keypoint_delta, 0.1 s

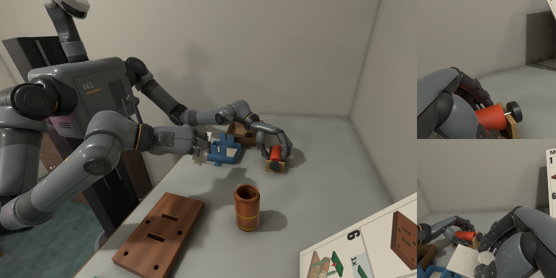R -56 250 447, 39 64 66, 90 -12 -42, 16, tips 16 30 123, 25 62 124, 6 64 124, -14 43 57. L 179 369 515, 7 80 -59, -86 35 37, 29, tips 16 -25 123, 26 -71 124, 6 -72 124, -15 -69 121. Base. Camera 1204, -5 48 88, 99 11 0

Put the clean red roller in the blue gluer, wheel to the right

R500500500513498494486501507t503527489i499486495m500485493r500500500 L499484501514493494488503505t503475492i499518495m500509498r500504499 B500500500
